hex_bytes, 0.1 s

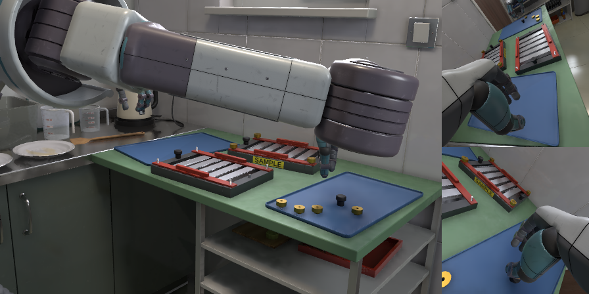R 284 377 1174, 0 100 1, 28 -1 96, 35, tips 21 30 153, 30 86 155, 6 85 155. L -304 313 1632, 0 100 0, -94 0 35, 35, tips 21 -30 154, 30 -85 154, 5 -86 154. Base. Camera 477, 1 27 96, 100 -2 0

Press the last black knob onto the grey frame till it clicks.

7477C086D800800800B3D800800800800800800800800800800800800800800800B5B800800800800800800800800800800800800
